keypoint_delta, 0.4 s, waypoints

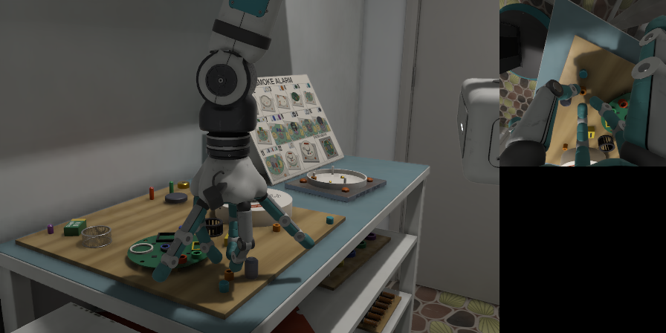R -29 281 614, 0 100 0, -47 0 88, 23, tips 0 -20 147, 113 -36 129, 12 16 146, -12 16 147, -112 -36 130. Base. Camera 326, 0 23 97, 100 0 0

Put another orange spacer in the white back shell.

R499518500499501504503501496t500500500i500500500m500500501r500500500l498500498
